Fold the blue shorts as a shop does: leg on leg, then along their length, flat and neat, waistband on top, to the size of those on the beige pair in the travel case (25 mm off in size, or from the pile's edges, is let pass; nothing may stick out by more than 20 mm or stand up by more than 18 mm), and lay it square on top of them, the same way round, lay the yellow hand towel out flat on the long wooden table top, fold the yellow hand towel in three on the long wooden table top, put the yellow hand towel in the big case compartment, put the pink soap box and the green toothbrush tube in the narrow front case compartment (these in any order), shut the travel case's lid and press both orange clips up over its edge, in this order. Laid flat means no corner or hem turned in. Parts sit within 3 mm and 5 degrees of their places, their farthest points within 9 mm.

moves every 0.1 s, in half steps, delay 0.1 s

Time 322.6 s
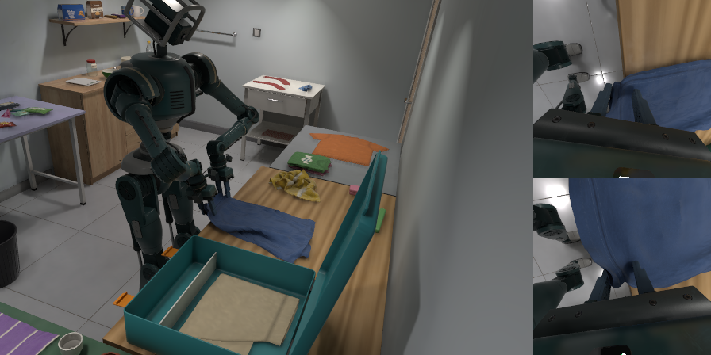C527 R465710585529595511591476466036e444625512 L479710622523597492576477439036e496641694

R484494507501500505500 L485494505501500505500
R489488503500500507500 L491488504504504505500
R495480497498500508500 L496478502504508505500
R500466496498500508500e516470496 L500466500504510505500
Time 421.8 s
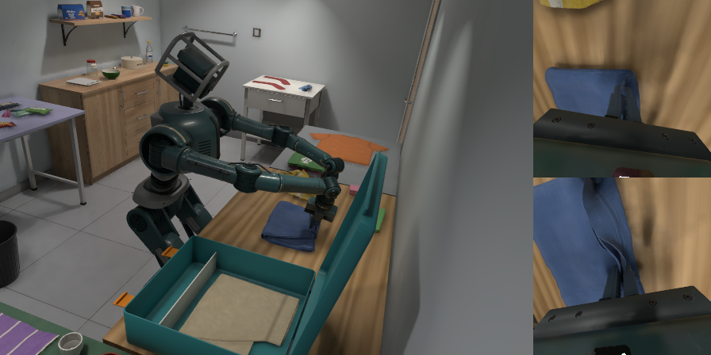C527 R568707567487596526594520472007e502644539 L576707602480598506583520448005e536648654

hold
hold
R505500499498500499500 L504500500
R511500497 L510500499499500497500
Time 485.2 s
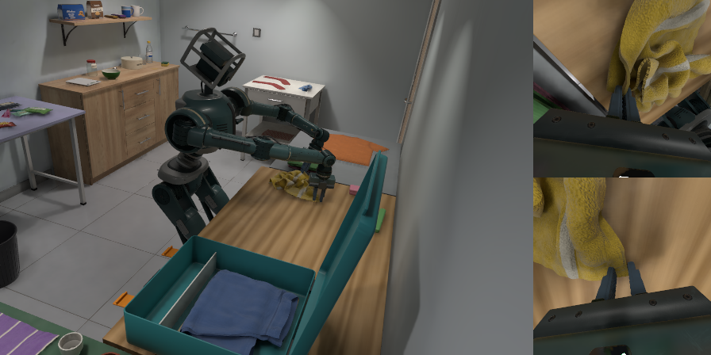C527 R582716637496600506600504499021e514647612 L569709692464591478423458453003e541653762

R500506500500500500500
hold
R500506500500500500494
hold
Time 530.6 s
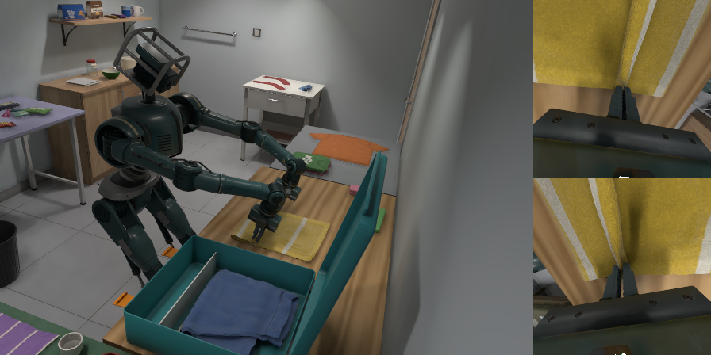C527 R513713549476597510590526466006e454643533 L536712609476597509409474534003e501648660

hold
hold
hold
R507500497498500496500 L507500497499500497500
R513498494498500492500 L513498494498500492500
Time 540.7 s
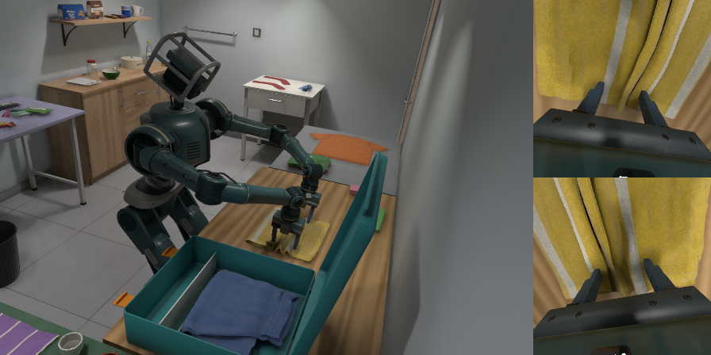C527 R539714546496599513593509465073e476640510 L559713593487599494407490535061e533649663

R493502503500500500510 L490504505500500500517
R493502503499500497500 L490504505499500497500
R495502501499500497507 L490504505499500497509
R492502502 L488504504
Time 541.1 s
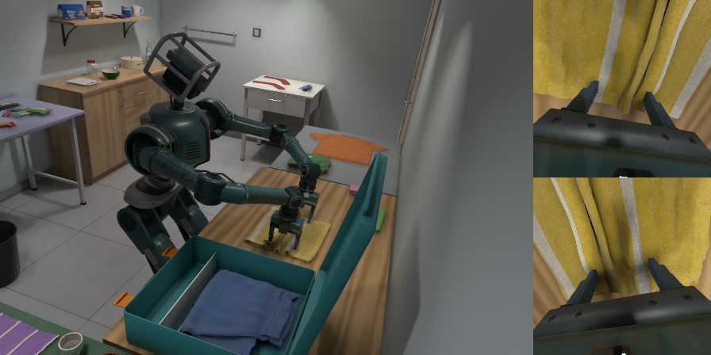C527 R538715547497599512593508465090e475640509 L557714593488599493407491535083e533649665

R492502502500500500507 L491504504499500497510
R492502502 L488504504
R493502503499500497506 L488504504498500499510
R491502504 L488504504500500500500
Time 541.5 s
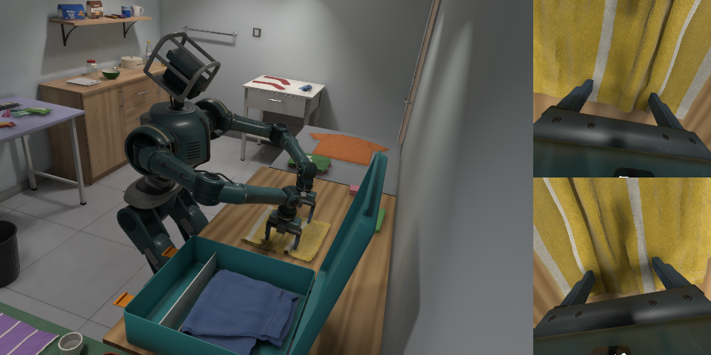C527 R536715547497599512593507465104e474640508 L555714594490599492407493535101e533649667

R491502504499500497500 L490504505499500497503
R492502502498500496500 L490506505499500495500
R493502503497500493500 L491504504497500493500
R493502503496500491500 L491504504498500492500
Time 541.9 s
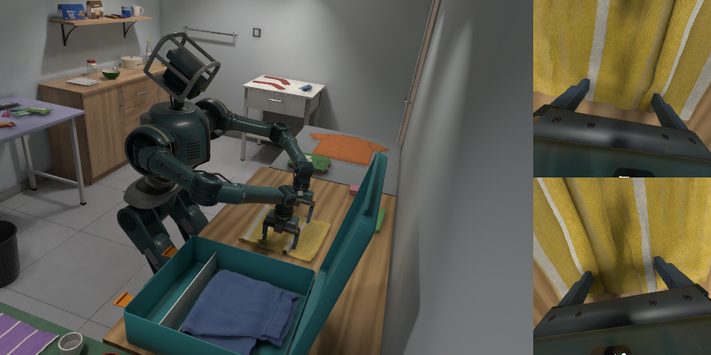C527 R535715548499599512593505465106e473639506 L553714595492599492406496535108e533649670

R493502503496500491500 L491506504498500492500
R492504502496500491500 L490506505496500491500
R491504504498500492500 L488508504496500491500
R488504504499500495503 L485508505
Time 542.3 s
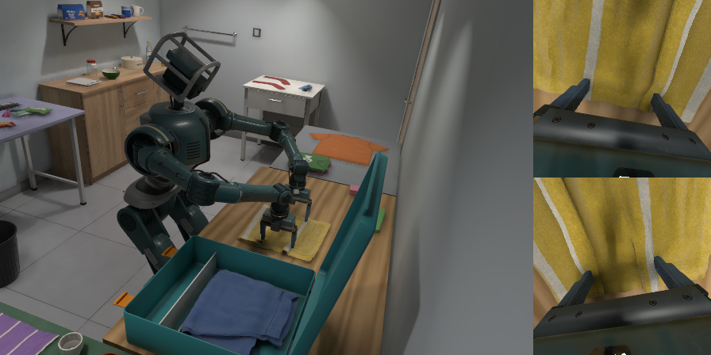C527 R533714549506599509594498465105e471638504 L551713595498599489406502535107e533648673

R485506505 L484510507
R485506505 L483510508
R482504506498500499500 L480508509499500497500
R482504506498500496500 L478508510
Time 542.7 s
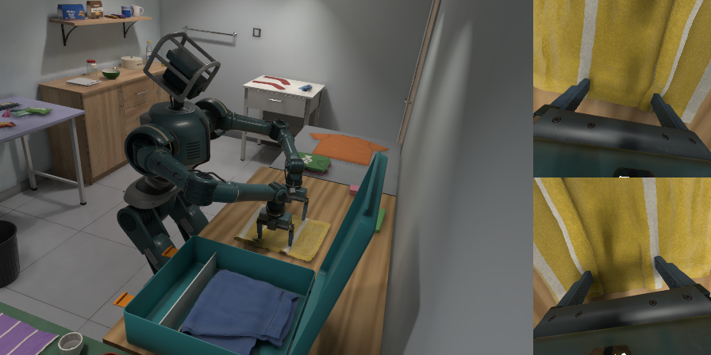C527 R530714550507599509594496465108e469637502 L548713597499599489406503535107e533648675

R485504505 L481508507
hold
R497504501
R500504500 L499508502499500497500
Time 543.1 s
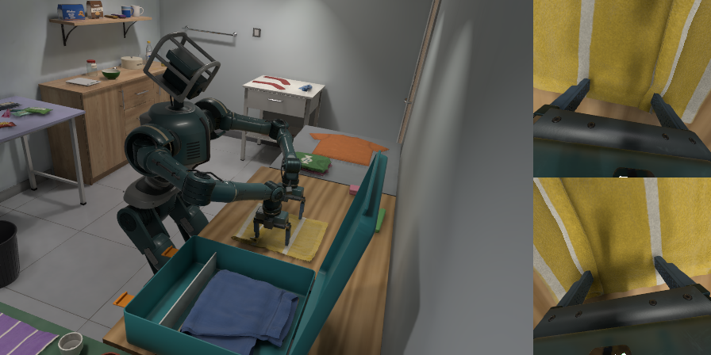C527 R528714551508599508593495465108e468637501 L546713597500599488406504535107e532648677

hold
hold
R499494502498498499497 L498498503499502497497
R497482501499498497488 L495486504500502496489
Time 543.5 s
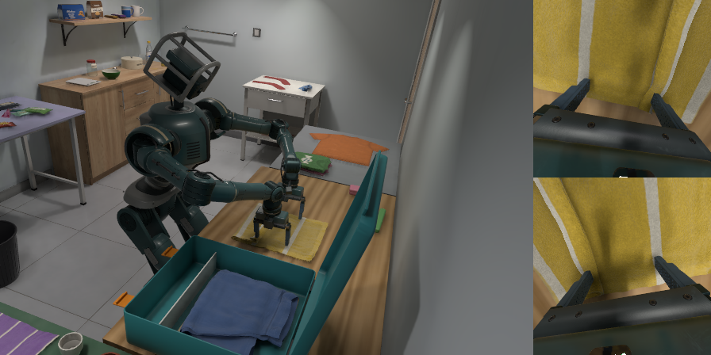C527 R528714551508599508593495465108e468637501 L546713598500599488406505534107e532648677

R495474501 L495480504500500493500
R491476504499500495487 L492476505500500493487
R484484507497500493500 L484484507499500495500
R479492508497500493484 L479492508496500495483
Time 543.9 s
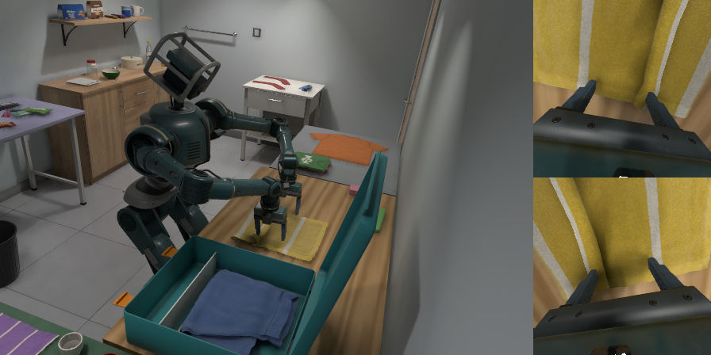C527 R526709551511599507594492466084e466634500 L544709599504599488407508535084e532646679

R473498509 L472498511496500495500
R469500512498500496483 L468498513499500495483
R467500512498500496500 L466500514
R464500513499500495483 L464500513498500496483
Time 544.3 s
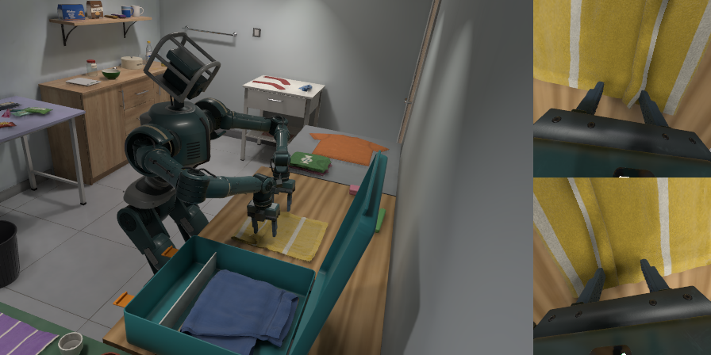C527 R520708553514599506593488466059e464633498 L538708601508599486407512535058e532646683

R465500511499500495500 L465500511498500496500
R468500511499500495484 L468500511499500495484
R473500509498500496500 L470500510
R478500510498500496486 L476502509498500496486
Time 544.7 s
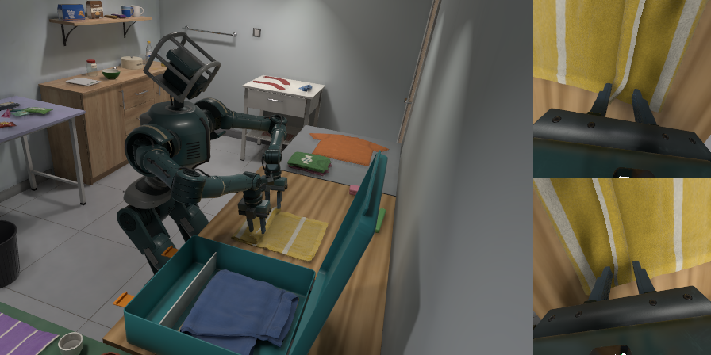C527 R513708556518598505593484466034e461633496 L531708603512598485408516535033e531646686

R482502506498500496500 L482504506498500496500
R488506504499500497490 L488508504498500496490
R493514503499500497500 L493512503500500496500
R496520502499500497500e503504502 L496518502499500497500
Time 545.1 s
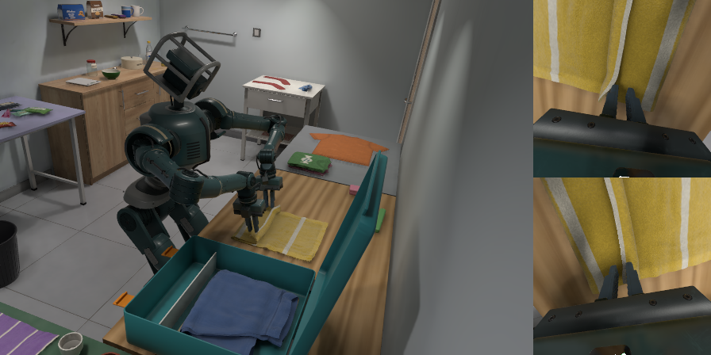C527 R510709557521598503592482466015e460633495 L528709605514598484408519534015e530647688

R497522501499500497500 L497520501
R500520500 L500520500
R500518500 L500518500
R500514500 L500514500
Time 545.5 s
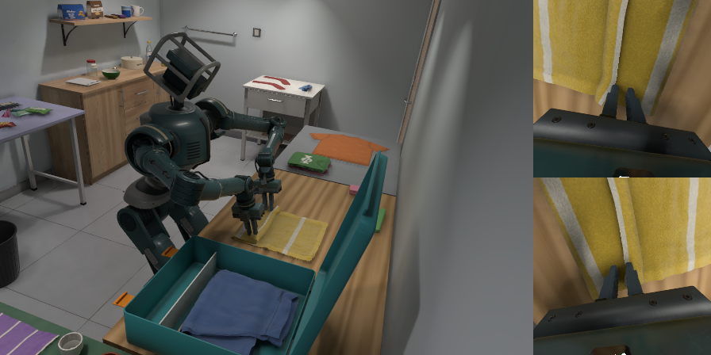C527 R510713557522597503592480466015e461634495 L527713605515597483408520534015e530649688

R500508500 L500508500
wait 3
L500504500
hold
L500504500
L500502500
hold
R501504498501500503506 L501504498500500500506
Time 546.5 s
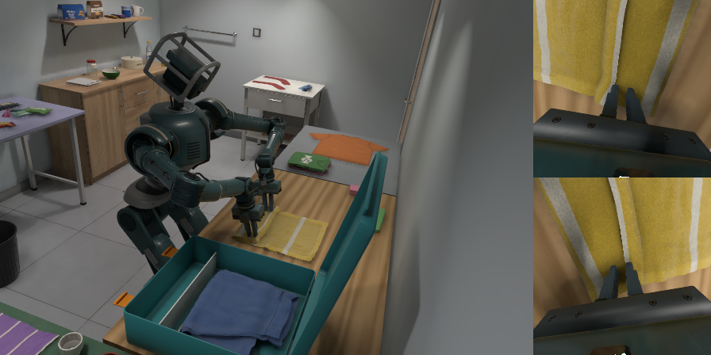C527 R510714557522597503592480466015e461635495 L527713605515597483408520534015e530649688

R504504498501500505500 L504504498501500503500
R504502498501500505508 L505504499503500507508
R507502497503500507500 L507504497503500507500
R505504499502500508506 L507504497503500507506
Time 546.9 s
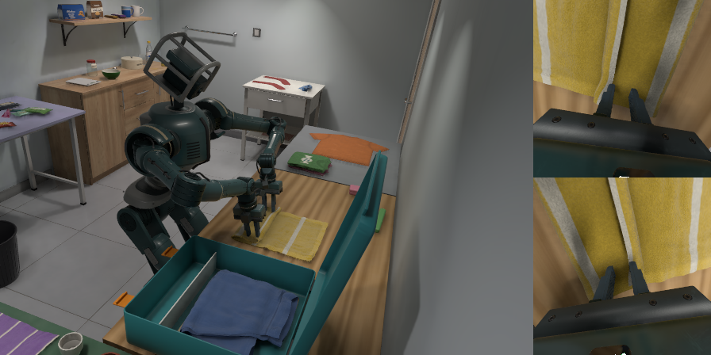C527 R511714557520598504592483466027e461635496 L528713605513598485408517534026e530649687

R507502497502500508500 L508504498503500507500
R505502499503500507506 L508504498502500508506
R507502497503500507500 L509504496503500507500
R505502499503500507507 L507504497503500507507
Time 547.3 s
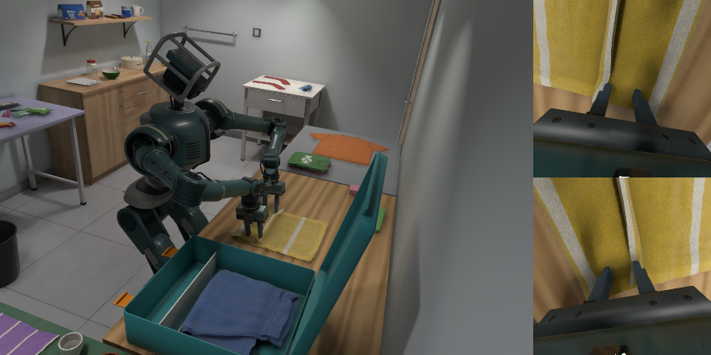C527 R512714557515599506593488465038e462635496 L530713604508599486407512535038e530649686

R508502498501500505500 L508504498501500505500
R507502497501500505507 L508504498502500504507
R508500495 L508504498501500503500
R508502495502500504507 L508504498501500503507
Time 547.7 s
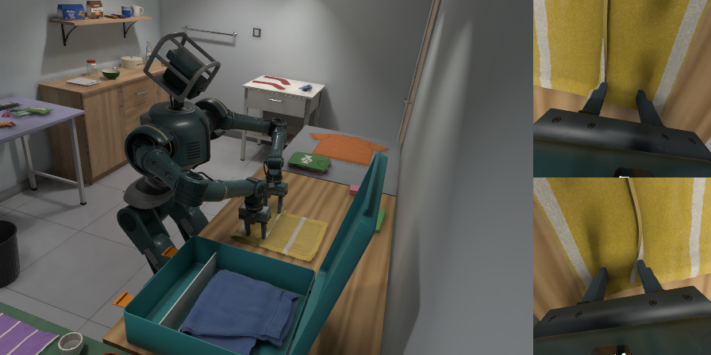C527 R513714556511599507593492465051e463635497 L531714603504599488407508535051e531649685

R508502498 L509504496501500503500
R508502498501500503507 L508506498502500504507
R508500498501500503500 L508504498
R508502498501500503507 L507504497501500503507
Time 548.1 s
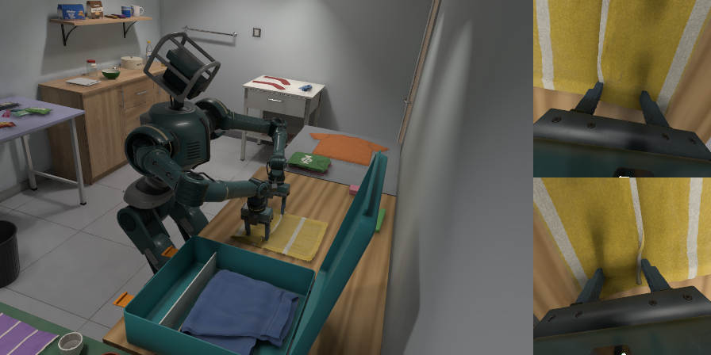C527 R515714555509599508594494465065e463636497 L533714603502599489406505535065e531649684

R508502498501500503500 L509504496
R508502498502500504506 L508506498501502503507
R508502498 L508504498502500504500
R507502497501500503507 L508506498502500504507
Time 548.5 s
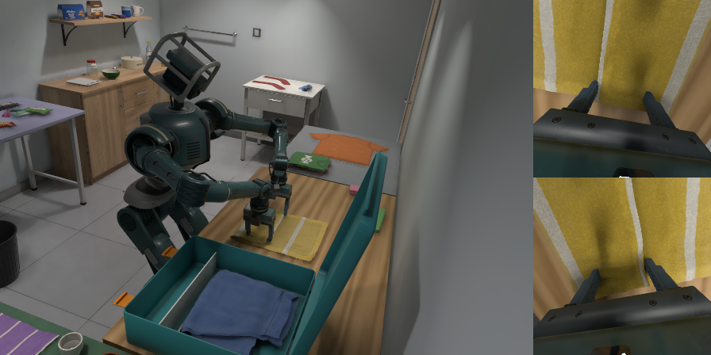C527 R516714555506599509594497465078e464636498 L534714602499599489407503535078e531649683

R508502495501500503500 L509504496
R509502496501500503507 L508504498502500501507
R509502496501500503500 L509504496
R505502499 L507506497
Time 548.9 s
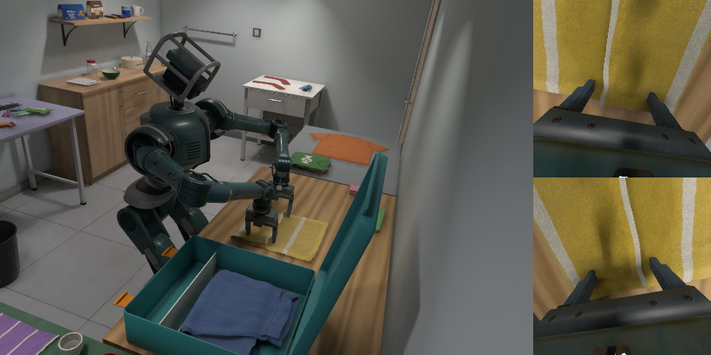C527 R518715554504599510594499465092e465637499 L536714602497600491406501535092e531649681

hold
hold
L502504501500500500497
L502504501498500499496
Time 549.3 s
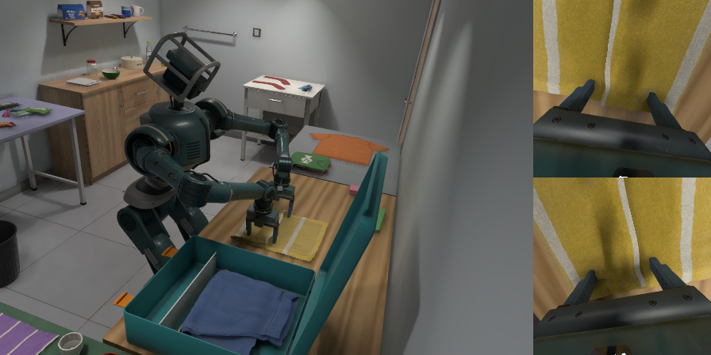C527 R518715554504599510594500465092e465637499 L536714601497600491406500535092e532649681

hold
L503502499499500497503
hold
hold
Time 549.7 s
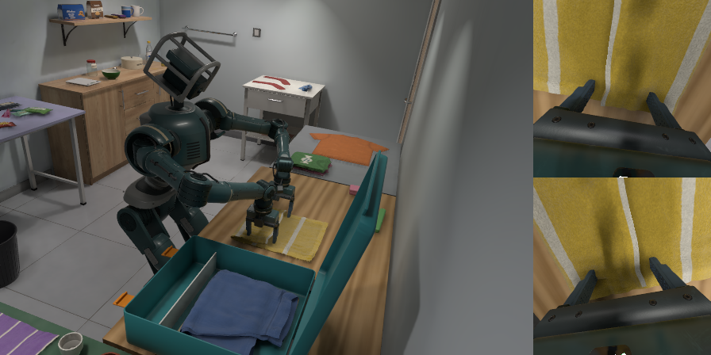C527 R518715554504599510594500465092e465637499 L536714601497599490406501535092e531649681

L500504500500500500500
hold
hold
R500492500 L500492500498500499497
R503480499500500500496 L500480500498500499496
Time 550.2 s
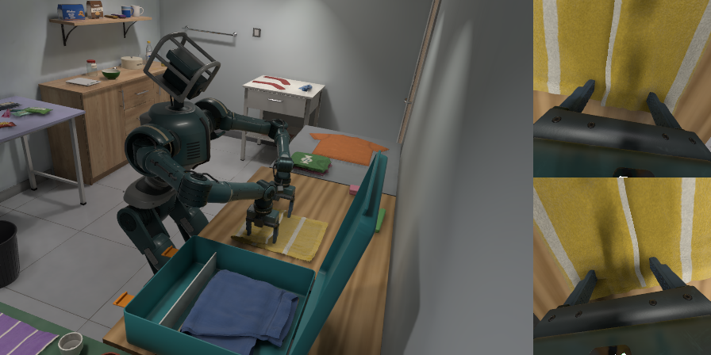C527 R518715554504599510594500465092e465637499 L536714601497600491406500535092e532649681

R503470499 L503468499
R505468499500502500485 L507464500500500500489
R518472490 L523470497
R536478480500500500473 L542480493500500500486
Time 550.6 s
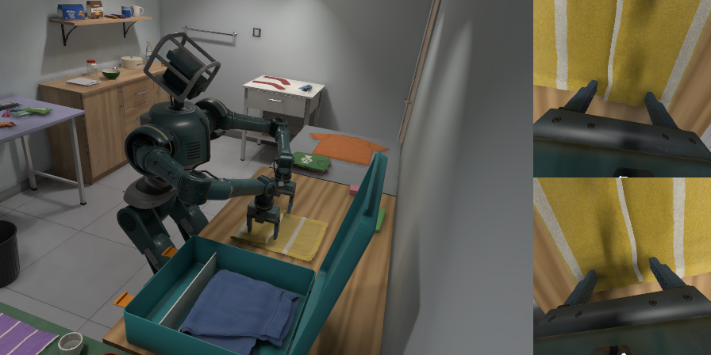C527 R519709554504599510594500465092e465634499 L537709601497599490406500535079e532647681

R556484466 L565486486
R573488458500500500476 L584488481500500500486
R581492456 L594492480
R580496457500500500486 L592498479501500498490
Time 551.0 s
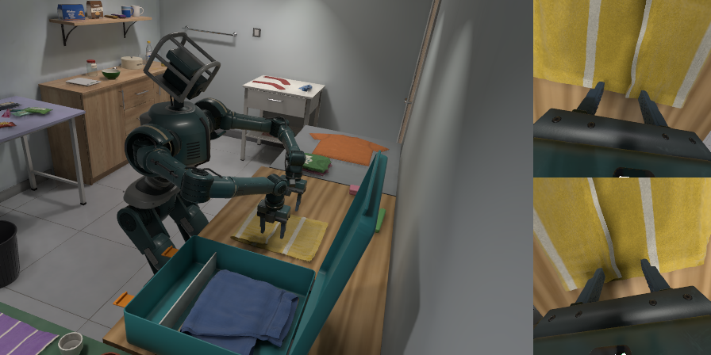C527 R530705547504599510594500465060e468634501 L549705599496599490406500535056e533645677

R575502461500500500500 L586502478
R569510465500500500493 L579508478500500500492
R569516467502500501500 L577516477
R566520468501500503496 L573522477500500500496
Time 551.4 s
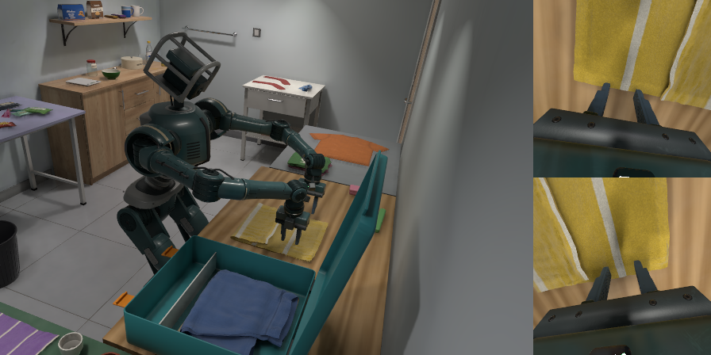C527 R546706539503599510594501465039e475637508 L567705594496599490406499535038e534645666

R553520474 L559522480
R539516482 L543516484
R522508490 L524510491
L509504496500500500500
